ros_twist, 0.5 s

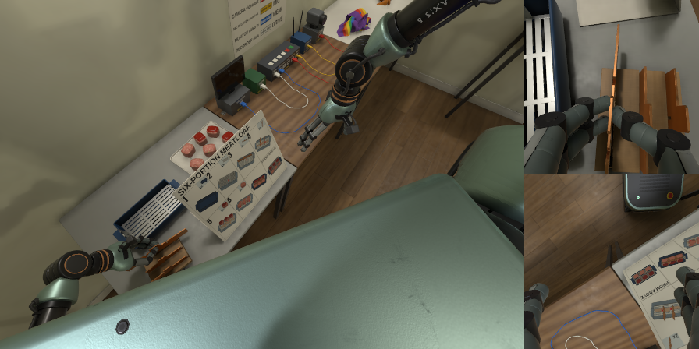R 400 -327 332, 0 0 -100, 0 100 0, 126, tips 0 -75 146, 12 74 147, -12 74 147. L 337 295 71, 16 -47 -87, -95 -32 0, 0, tips 0 6 145, 12 -7 146, -12 -7 146. Base. Camera 113 -22 818, 43 -16 -89, -35 -94 0

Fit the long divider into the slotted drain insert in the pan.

right_twist: {linear: {x: 0.000, y: 0.000, z: 0.000}, angular: {x: 0.00, y: 0.00, z: 0.00}}
right_gripper: {position: 0.126}
right_thumb: {thumb_x: 0.000, thumb_y: 0.000, thumb_z: 0.000}
right_index: {index_x: 0.000, index_y: 0.000, index_z: 0.000}
right_middle: {middle_x: 0.000, middle_y: 0.000, middle_z: 0.000}
left_twist: {linear: {x: 0.166, y: 0.005, z: 0.101}, angular: {x: 0.05, y: -0.09, z: 0.27}}
left_gripper: {position: 0.000}
left_thumb: {thumb_x: 0.000, thumb_y: 0.000, thumb_z: 0.000}
left_index: {index_x: 0.000, index_y: 0.000, index_z: 0.000}
left_middle: {middle_x: 0.000, middle_y: 0.000, middle_z: 0.000}
cmd_vel: {linear: {x: 0.000, y: 0.000}, angular: {z: 0.000}}
